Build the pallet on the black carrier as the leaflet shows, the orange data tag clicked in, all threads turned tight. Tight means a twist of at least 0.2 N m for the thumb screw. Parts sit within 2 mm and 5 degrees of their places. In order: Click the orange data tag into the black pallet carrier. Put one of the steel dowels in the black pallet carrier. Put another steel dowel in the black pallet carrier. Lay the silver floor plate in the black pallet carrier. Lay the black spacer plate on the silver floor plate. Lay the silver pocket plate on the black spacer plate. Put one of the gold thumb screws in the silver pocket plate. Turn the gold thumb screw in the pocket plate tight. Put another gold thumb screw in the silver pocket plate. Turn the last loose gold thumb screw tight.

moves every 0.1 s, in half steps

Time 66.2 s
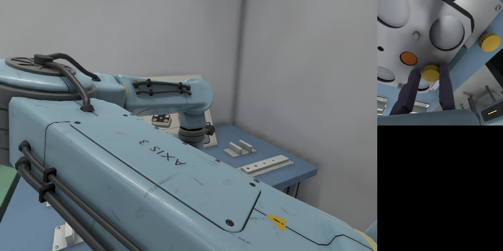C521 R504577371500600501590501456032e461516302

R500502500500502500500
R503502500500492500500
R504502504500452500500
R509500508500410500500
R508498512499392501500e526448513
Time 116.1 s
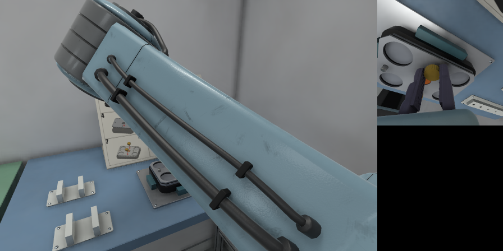C521 R494577392499600501547500588024e477502316

R512506492499614499500
R509506490497612497500
R508506488497614497500
R505508488499612499500e471554488
R502508489500606497510e472556489
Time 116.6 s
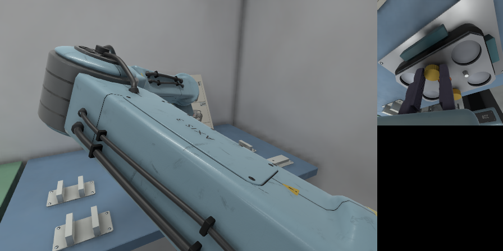C521 R496577390499600501600501501024e470513314

R499508492500566497508e483536493
R498508496499522499500e493516496
R499502499
R500502500500492500500
R503500505500452500500
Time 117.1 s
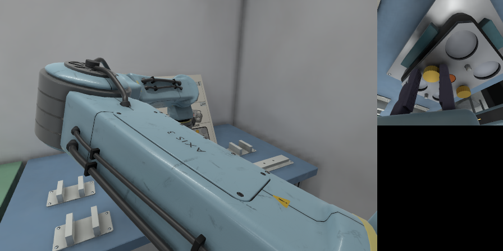C521 R496578389500600500599500489032e468517313

R504500511500408500500
R501500514500390503500
R495498514500388503500
R492498512501388501500e526464513
R489498509501388501500
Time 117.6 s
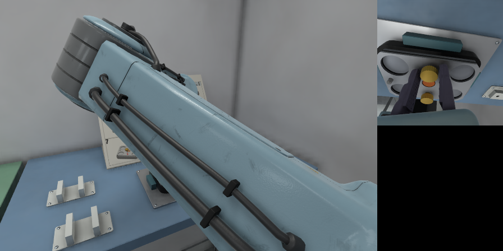C521 R496578393500600501559500581032e475506316

R486500507500388500500
R488498505500390500500
R485498502499388501500
R486498498499386501500e526468507
R486500495501388501500
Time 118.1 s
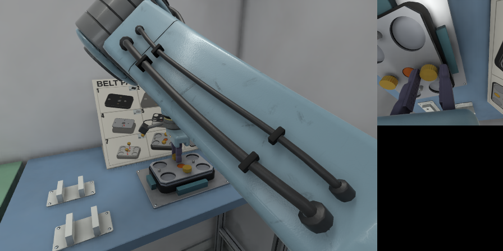C521 R492578393500600500457500590032e483496319

R485500492501388501500
R491498489500390500500
R494498489500390500500
R495498488500388500500
R498500485500388500500e533472502
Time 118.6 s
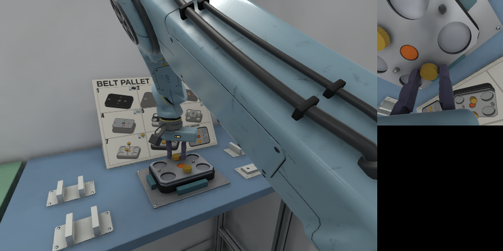C521 R490578390500600500400500505032e492487320

R500500484500388503500e534472504
R505500486500388503500
R508498488501388501500
R509498490500388500500
R512498492500388500500
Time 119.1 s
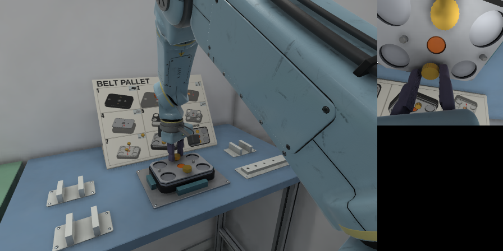C521 R491578387500600500440500420032e503479322

R515500495501390501500
R514500496501390501500
R516500500500388500500
R516500503500388500500e542498516
R513498506501388501500e542500516
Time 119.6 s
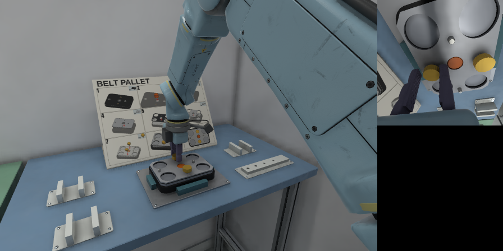C521 R495578387500600500552500414032e516477326

R509498511501388501500e542504519
R507500514499396501468e538508520
R503502508499438501500
R500500503500478500500
hold
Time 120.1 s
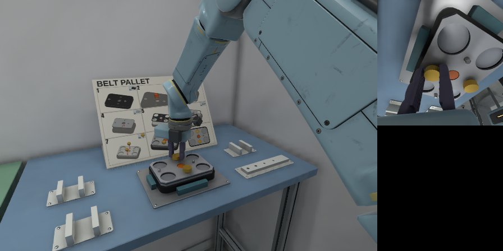C521 R496578389500600500592500460024e524478330

hold
hold
hold
hold
R497500495500548500500
R491500492500596500500
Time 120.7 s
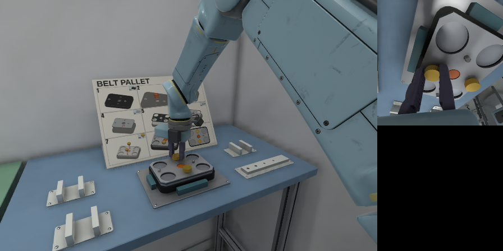C521 R496578388500600500585500447024e522477329

R488500492500612500500
R486502495500614500500
R486502498499614499500
R485502502499614499500e446510482
R485502505500612500500
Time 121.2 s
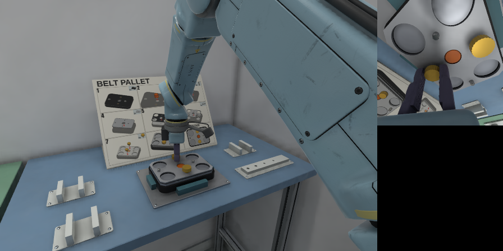C521 R494578386500600500493500400024e510477324

R485502508500614500500
R487502512500614500500
R487502515499612499500
R491502516499610499500
R494504519501614499500e453530490
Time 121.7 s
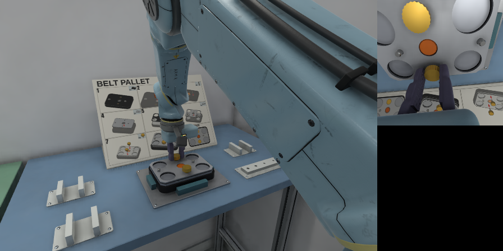C521 R491577388500600499409500458024e498482321

R498504520501614499500e453532490
R501504520501612499500
R505504518501612499500
R508504518501614499500
R511504515500614497500
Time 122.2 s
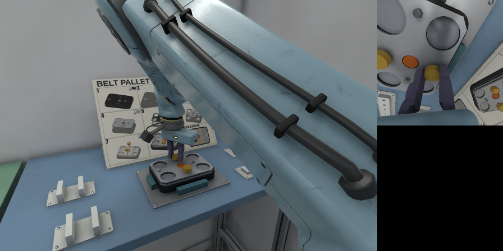C521 R491577391499600500421499561024e488490319

R513504512500612497500
R516506509500612497500e463542494
R516506506500614497500
R517506502498614496500
R517506499498614496500
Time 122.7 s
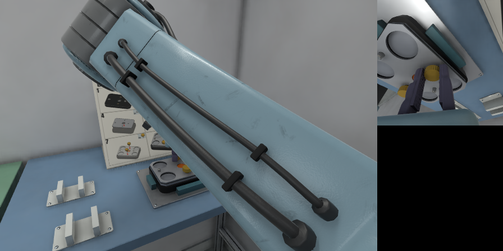C521 R493577393499600501516500599024e479499317

R515506495497614497500
R514506491499614499500e468548491
R512506489500614497500
R508506488497612497500
R505506486497614497500
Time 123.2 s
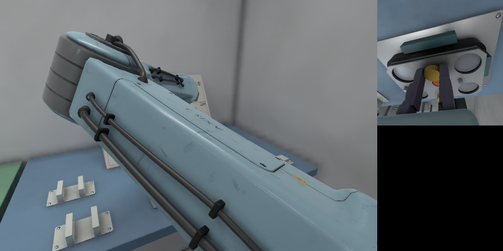C521 R496577391499600500594501533024e471511315

R502508486500608497500
R501506490500566497500
R498506496499524499500
hold
hold
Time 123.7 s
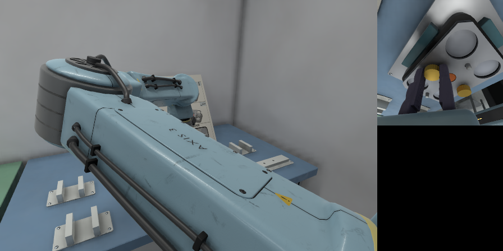C521 R496577389500600500598500483023e468516313

R496506496499546499500
R493506496499582499500e484546494
R493506496500560500500e487540497
Re493520496
R494506500500506500500
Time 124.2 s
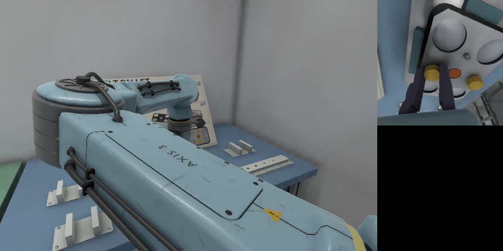C521 R496577388500600500585500447023e466522312

hold
R494506500500504500510
R499506499
R503504497
R503502497
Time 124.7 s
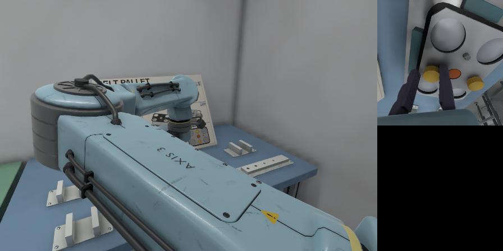C521 R496578388500600500584500446034e466523312

hold
hold
R500478500
R501452499
R511428494
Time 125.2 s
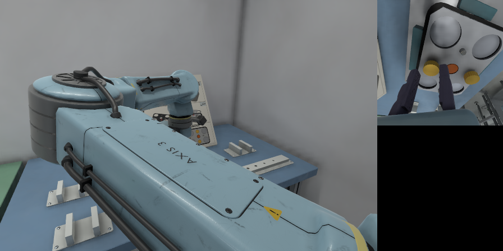C521 R496573388500600500584500445034e466519312

R523416489
R544420477
R563436465
R574450459
R579458455
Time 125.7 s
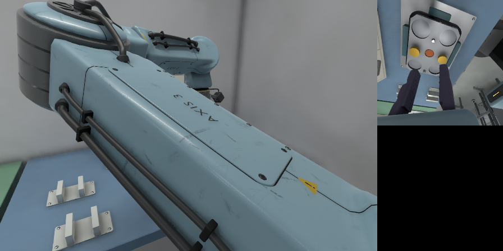C521 R508555381499600500584501445034e470502308

R578462457
R571466462
R556474470
R540482479
R519492490
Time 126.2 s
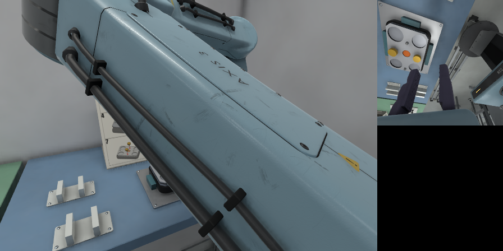C521 R527546370499600500584501445034e476491307

hold
hold
hold
hold
hold
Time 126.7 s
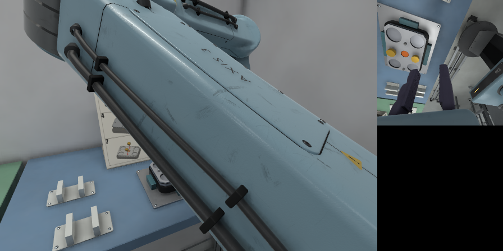C521 R528545370500600500584500445034e476490307

hold
hold
hold
hold
hold
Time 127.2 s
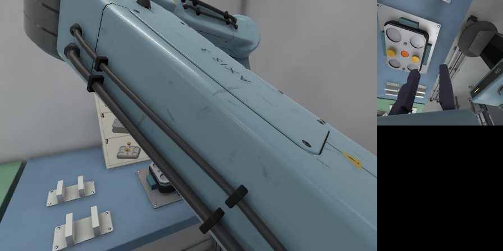C521 R528545370500600500584500445034e476490307

done
